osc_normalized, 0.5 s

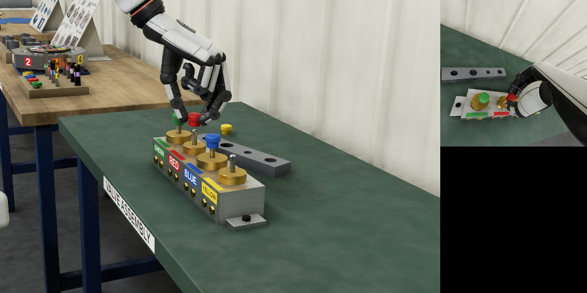R 398 -436 987, 1 -1 -100, 68 -73 1, 17, tips 22 47 176, 34 86 178, 9 85 178, -15 61 80, -31 60 72. Base. Camera -371 -1202 1275, 71 64 -31, 68 -73 3

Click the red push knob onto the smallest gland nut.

[0.002, -0.001, -0.020, 0.000, 0.000, 0.000, 0.96, 0.000, 0.000, 0.000, 0.000, 0.000, 0.000, 0.000, 0.000, 0.000, 0.000, 0.000, 0.000, 0.000, 0.000, 0.000, 0.000, 0.000, 0.000]
